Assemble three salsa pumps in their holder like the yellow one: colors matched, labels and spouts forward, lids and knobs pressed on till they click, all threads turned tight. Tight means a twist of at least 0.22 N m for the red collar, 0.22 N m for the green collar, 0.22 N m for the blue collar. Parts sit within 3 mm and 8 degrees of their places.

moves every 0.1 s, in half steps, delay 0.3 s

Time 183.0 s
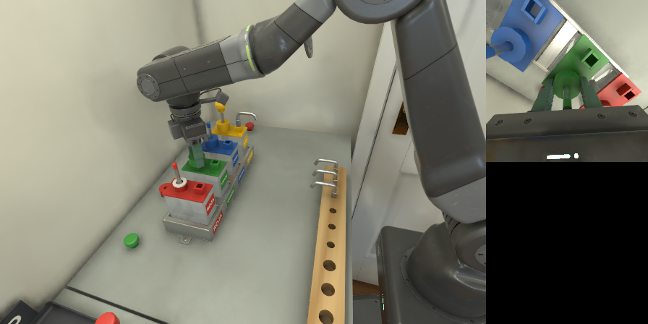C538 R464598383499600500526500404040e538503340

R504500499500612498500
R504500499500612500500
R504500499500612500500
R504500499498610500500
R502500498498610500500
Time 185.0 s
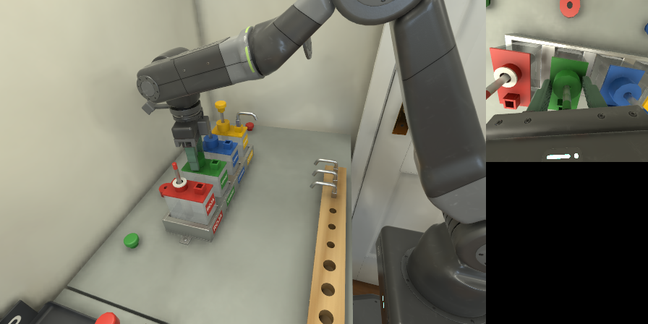C538 R464599383500600500507500600049e538504341

R502498498500454500500
R502498498500408500500
R502498498500390500500
R500498500500390500500
R500498500500390500500
R502498498500388500500
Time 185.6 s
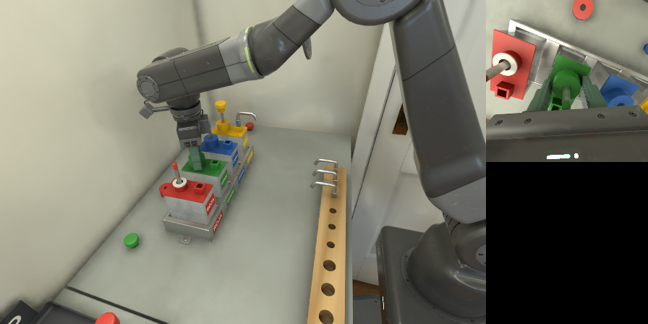C538 R464599383501600500465500594049e538504340

R502498498500388500500
R502498498498390500500
R502500500498390500500
R502500500500388500500
R502498498500388502500
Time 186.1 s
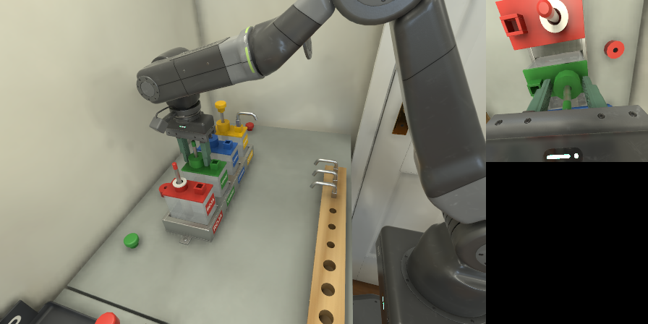C538 R464599383500600500400500509049e538504340

R502498498500390500500
R502498500500390500500
R500498498500388500500
R502498498500388500500
R502498498500390500500
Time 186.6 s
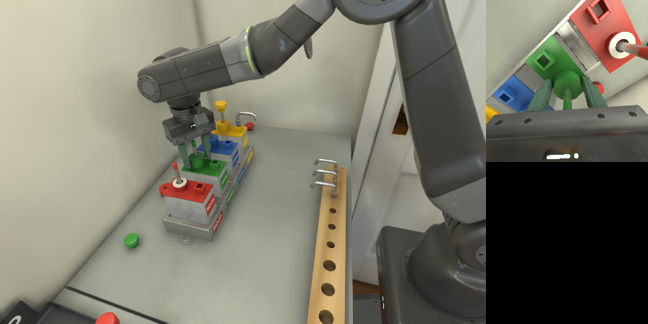C538 R464599383500600500433500426049e538504341

R502498500500390500500
R502500500500388500500
R502500498500388500500
R502498498500390500500
R500498498500390500500
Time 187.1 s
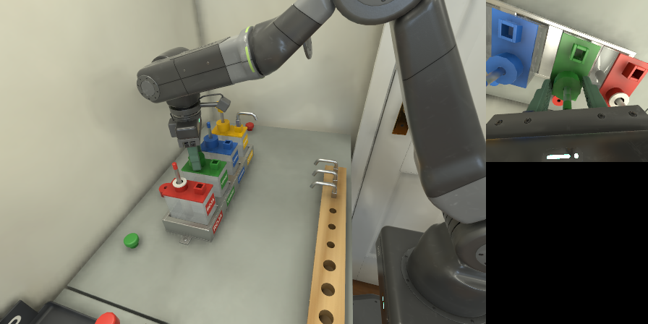C538 R464599383500600500529500404049e538504341

R500498500500390500500
R502500500500388500500
R502498498500388500500
R502498498500390500500
R502498498500390502500
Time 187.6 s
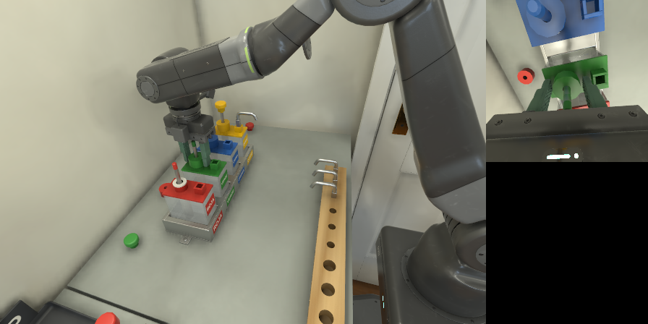C538 R464599383500600500597500476049e538504341

R502500500498388500500
R502498500500396500500
R502498500500434500500
R502498498
hold
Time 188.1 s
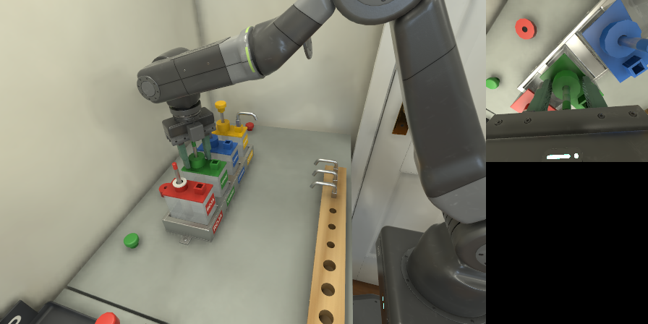C538 R464599383501600500571500570049e538504341

R502500498500500500476
R502498498
hold
hold
hold
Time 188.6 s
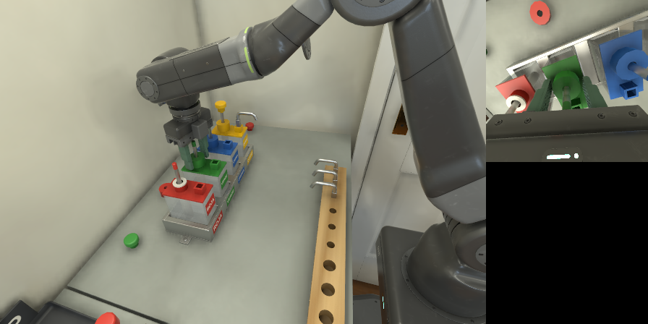C538 R464599383501600500556500583041e538504341

hold
R502498498500546502500
R502498498500592502500
R502498500500610500500
R500500500500610500500
R502500498500612500500
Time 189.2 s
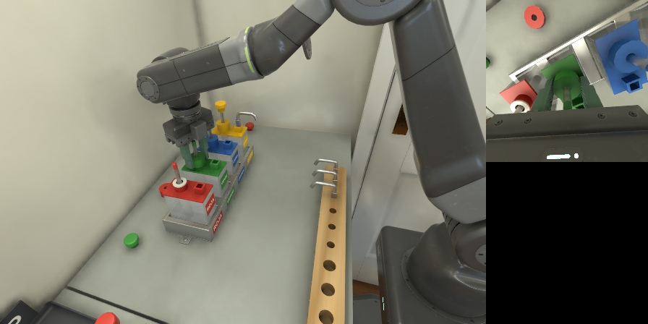C538 R464599383500600500585500552041e538504340

R502498498500612500500
R502498498500610500500
R502498500500610500500
R502498500500612500500
R502498500500612498500
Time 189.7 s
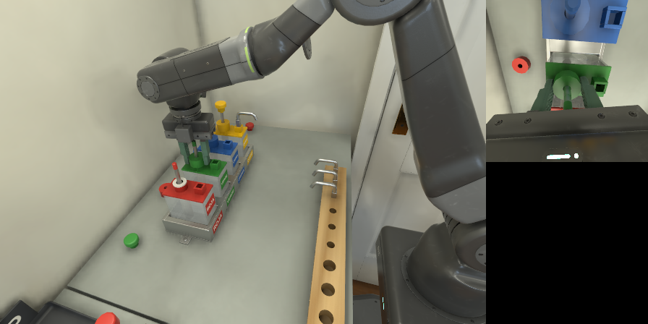C538 R464599383500600499593500463041e538504341

R502498498500612498500
R504498499502608498500
R504498499502588498500
R504498499500566500500
R502500500500546500500
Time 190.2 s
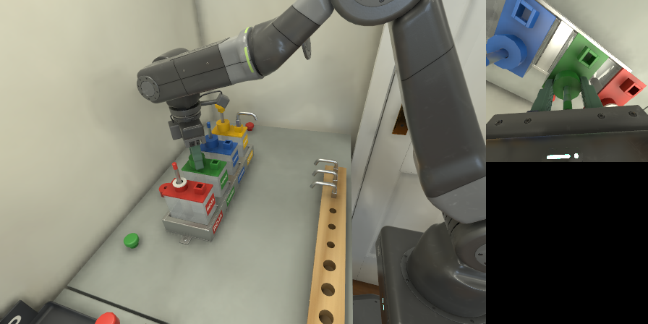C538 R464599383500600500509500400041e538504341

R502500500500534500500
R502500498500530498500
R502498498500528500500
R502498498500528500500
R504498499500528500500
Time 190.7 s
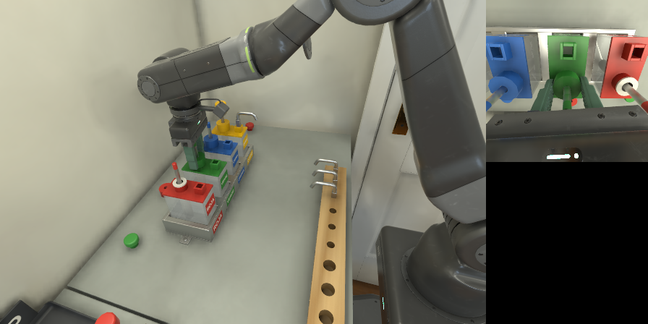C538 R464599383500600500473500404041e538504341

R502498498500528498500
R502498498500528498500
R502498498500530500500
R502498498500494500500
hold
